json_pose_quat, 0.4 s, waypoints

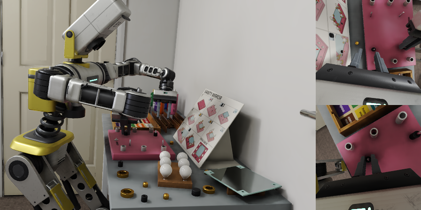R 219 152 46, -5 48 -88, 99 12 0, 16. L 370 236 120, 5 -47 -88, -99 -12 0, 36. Base. Camera 573 -1149 430, -16 97 -18, 98 18 8
{"right": {"position": [0.219, 0.152, 0.046], "rotation": [0.185, -0.644, -0.724, -0.165], "gripper": 0.016}, "left": {"position": [0.370, 0.236, 0.120], "rotation": [0.164, 0.724, -0.644, 0.183], "gripper": 0.036}, "base": [0.000, 0.000, 0.000]}

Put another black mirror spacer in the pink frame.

{"right": {"position": [0.219, 0.152, 0.044], "rotation": [0.185, -0.644, -0.723, -0.165], "gripper": 0.036}}
